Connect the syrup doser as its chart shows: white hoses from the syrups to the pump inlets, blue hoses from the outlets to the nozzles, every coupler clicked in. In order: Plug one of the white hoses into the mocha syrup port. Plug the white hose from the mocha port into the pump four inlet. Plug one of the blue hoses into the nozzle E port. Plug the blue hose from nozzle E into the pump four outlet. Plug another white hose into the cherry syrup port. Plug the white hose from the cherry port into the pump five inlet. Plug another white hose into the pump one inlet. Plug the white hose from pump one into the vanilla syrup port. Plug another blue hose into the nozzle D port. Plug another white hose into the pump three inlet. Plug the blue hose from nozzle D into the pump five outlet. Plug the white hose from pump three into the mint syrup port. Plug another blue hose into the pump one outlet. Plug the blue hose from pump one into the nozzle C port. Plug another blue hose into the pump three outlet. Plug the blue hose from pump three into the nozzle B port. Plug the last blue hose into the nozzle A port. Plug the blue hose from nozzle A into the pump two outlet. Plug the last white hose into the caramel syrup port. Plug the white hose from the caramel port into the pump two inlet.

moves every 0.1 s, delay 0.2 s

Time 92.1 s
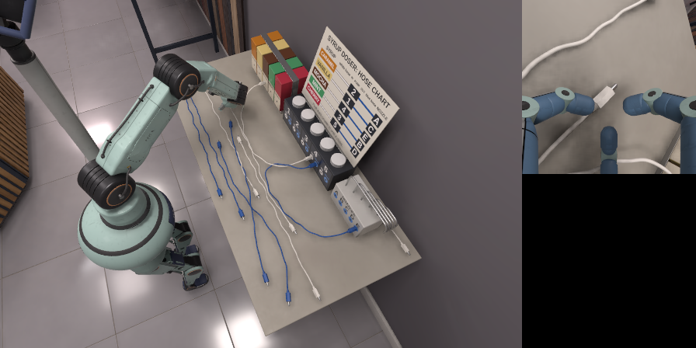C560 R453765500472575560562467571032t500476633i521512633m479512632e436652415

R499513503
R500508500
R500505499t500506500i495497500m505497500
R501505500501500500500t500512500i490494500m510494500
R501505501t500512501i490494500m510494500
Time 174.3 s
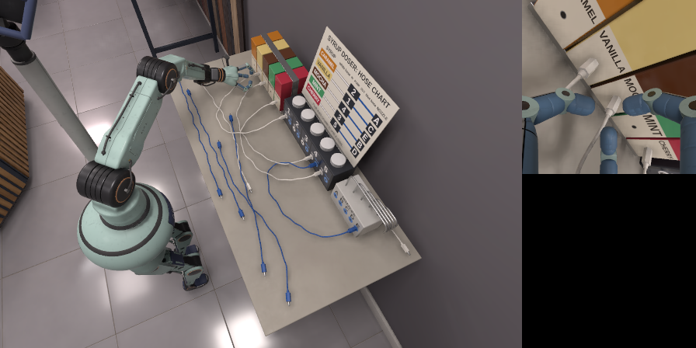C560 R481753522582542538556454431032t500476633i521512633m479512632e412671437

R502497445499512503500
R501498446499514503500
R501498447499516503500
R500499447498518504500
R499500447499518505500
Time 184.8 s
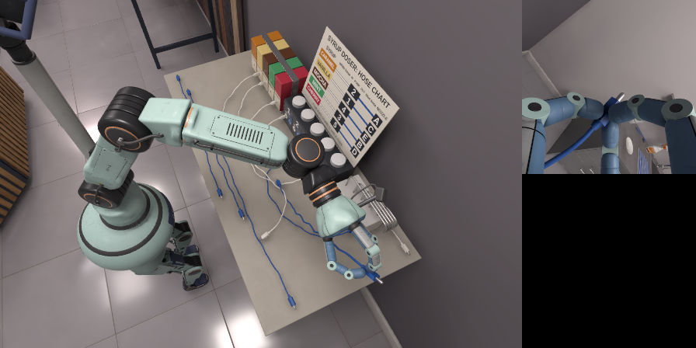C560 R549644280549526417433450445010t500485633i508504631m487509633e433618347

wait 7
R501502488500502500500
R501504474500504500500t500507495m508490491
R502507461500505500500m508491492
R502512455501506500500t500506495m507492492
R500523455501506500500i501501501m507492493
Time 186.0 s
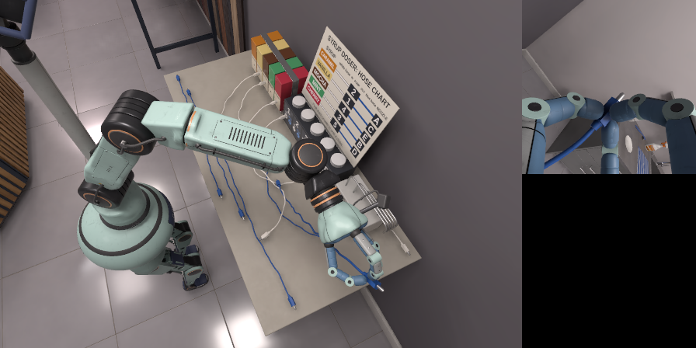C560 R549645275546526415431450447011t500485633i509504631m487509633e435620345

R500533460501504500500t500506496
R499542471502501501500
R498550480504500502500t500505496m506493494
R498552485504499501500
R499554487504499501500
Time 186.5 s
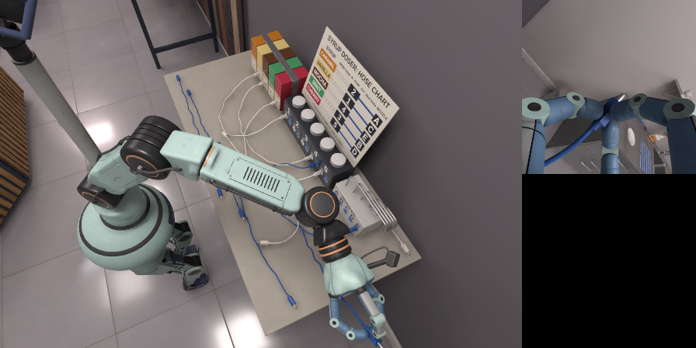C560 R550659253539529412428451452012t500485633i510505632m487509633e443628335

R500554489504499502500
R502553493504498502500
R505550501503493502500
R507544508502488501500
R509536514501484500500
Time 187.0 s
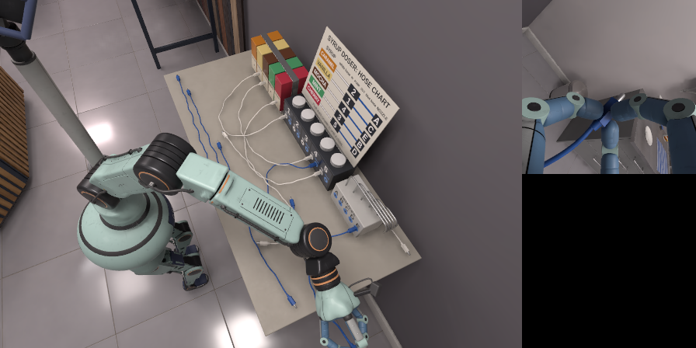C560 R550688247540536416430452447012t500485632i510505632m487509633e449635330

R511532518501481501500t500506496i499499499m507492493
R512529519501480501500t500507496i498498498m508492493
R512528520501481501500i497498498
R513528520501481501500
R513526519501481501500
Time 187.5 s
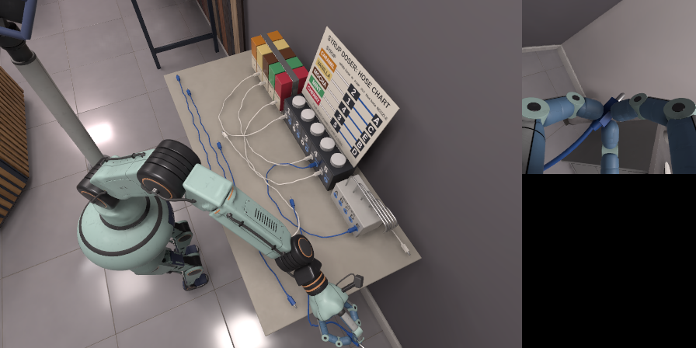C560 R555708255562538431449452428012t500485633i510505631m487509633e450636328

R511524519501481501500m508491493
R511524522501481501500
R510522525500481501500i499500500
R508522529499480501500
R505518532497481502500
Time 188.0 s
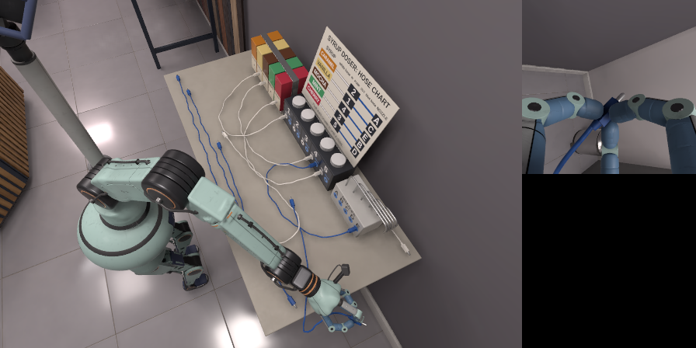C560 R562722267580541456477453415011t500485633i509504630m487509633e452641324

R503515535496481504500
R501512536494481504500
R500510537493481503500
R499510538493482503500
R499509537493482503500
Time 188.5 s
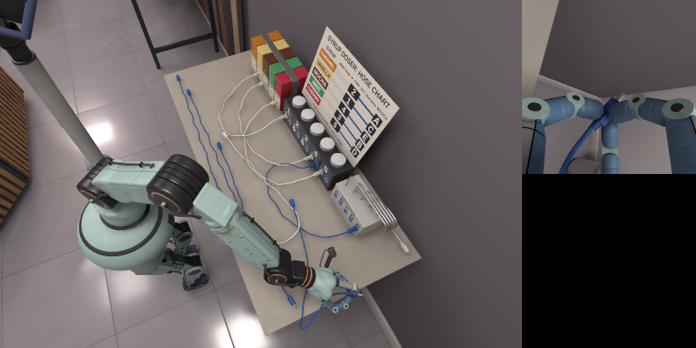C560 R564732285588544483510447416011t500485633i509504630m487509633e454643323

R499510538493482503500
R499510538493482502500i500500501m508491492
R500512539493482501500
R500515540491483501500
R501518544488489502500
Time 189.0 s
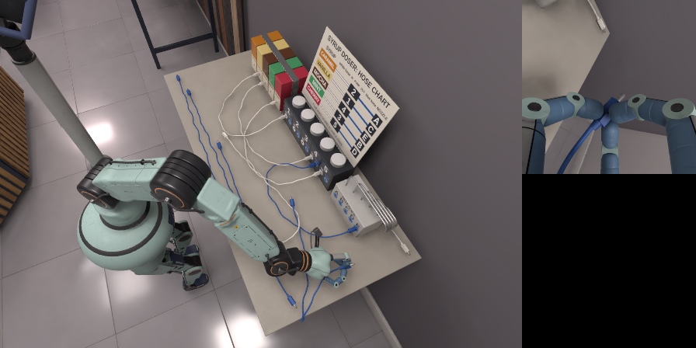C560 R562738306588547506538438431011t500485633i509504630m487509633e455643326

R503521550484495501500t500505497i502501502m506493495
R504524553482499500500
R505526549483501501500t500505496m506493494
R507527542485501501500t500506496
R510527534487501501500
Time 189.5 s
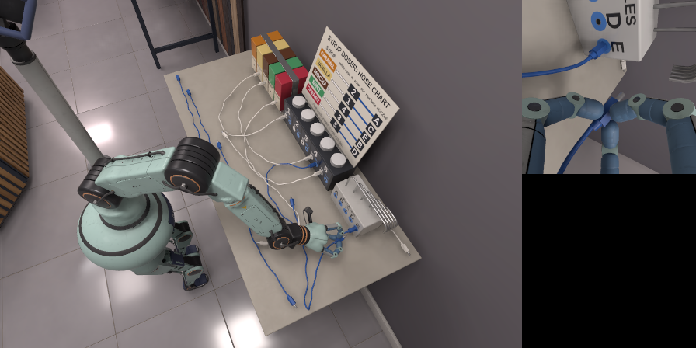C560 R563748331586551508549425456011t500485633i510505631m487509633e460646338

R512523523490502500500t500505497
R511517514494502500500i499500499
R507509506t500506496i498499498m507492493
Ri499500499m506493494
R500500499t500505497
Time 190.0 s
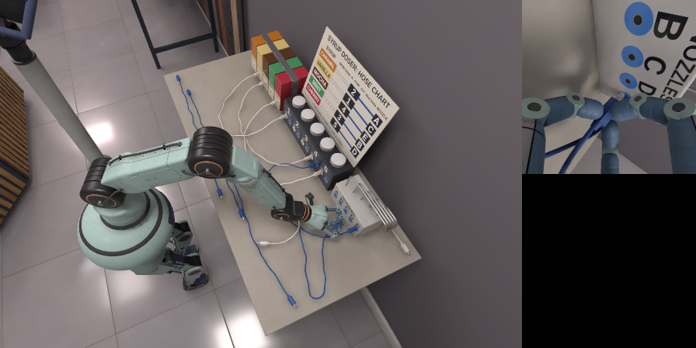C560 R568761347585552495549417472012t500485633i511505632m487509633e466655352

Ri500500501m505493495
hold
hold
hold
hold
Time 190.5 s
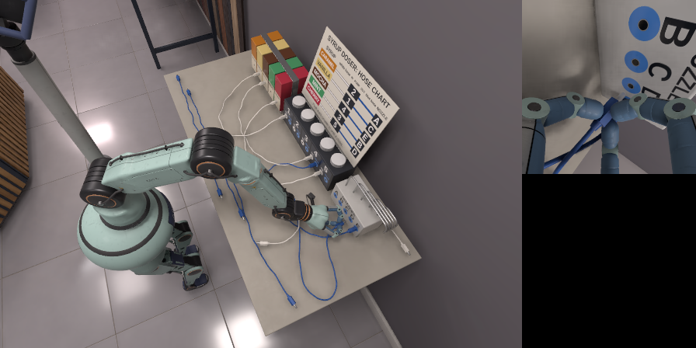C560 R568762347585552495549417472012t500485633i510505631m487509633e467657352

hold
hold
R504500503500501500500t500506496i499500499m506492494
R508500505500502499500i499499499
R508500504
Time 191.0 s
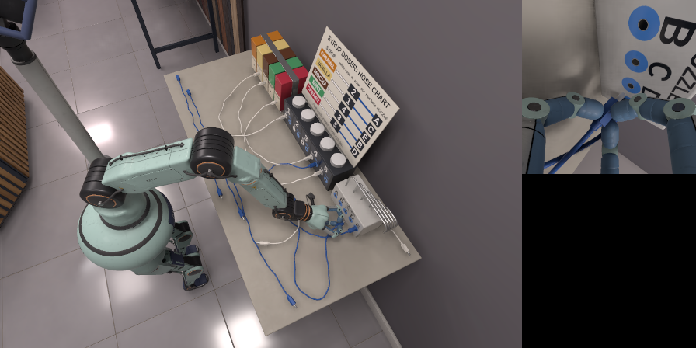C560 R568762347585552495549417472012t500485633i510505631m487509633e467657352

R506500500
R505501498
R505501498
R503499500501497497500
R500498502503495494500
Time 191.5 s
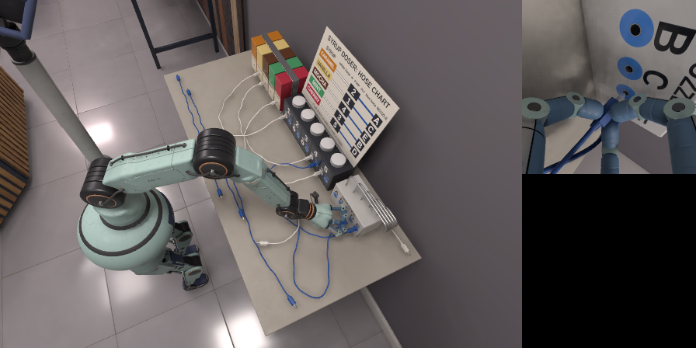C560 R572762348586551493547417471012t500485633i510505631m487509633e468659354

R499498503503494493500
R500498503503494493500
R502498503503494493500t500504498i499501499m505495496
R503498503502495494500t500505497i498500498m506495495
R504498503502496495500t500506496i497499498m508494494
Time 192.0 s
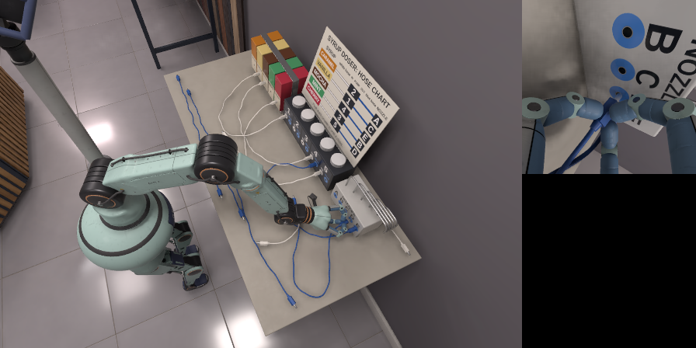C560 R572761349591542503541414471011t500485633i509504631m486508633e469661351

R504499502t500505497i499500500m506494495
R503499502501498498500t500506496i499499499m507493494
R503499502t500507496i498499499m508493494
Ri497499498m509492493
Rt500508495i497498498m510492493
